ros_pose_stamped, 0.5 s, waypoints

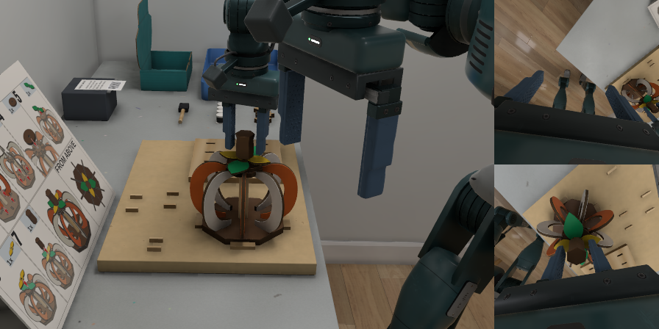R 383 -276 174, 0 0 -100, 64 -77 0, 42. L 512 94 337, 0 0 -100, 0 -100 0, 110. Base. Camera 820 475 563, -45 -77 -44, -87 50 2
right_pose: {position: {x: 0.3832, y: -0.2756, z: 0.1740}, orientation: {x: 0.940, y: 0.342, z: -0.001, w: 0.001}}
right_gripper: {position: 0.0416}
left_pose: {position: {x: 0.5118, y: 0.0938, z: 0.3370}, orientation: {x: 1.000, y: 0.000, z: 0.000, w: 0.000}}
left_gripper: {position: 0.1100}
base: {forward: 0.0000, left: 0.0000, turn_left: 0.000}

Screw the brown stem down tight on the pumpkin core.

right_pose: {position: {x: 0.3838, y: -0.2757, z: 0.1758}, orientation: {x: 0.625, y: 0.780, z: 0.001, w: 0.001}}
left_pose: {position: {x: 0.5118, y: 0.0936, z: 0.3384}, orientation: {x: 1.000, y: 0.000, z: 0.000, w: 0.000}}
base: {forward: -0.0001, left: 0.0000, turn_left: 0.000}
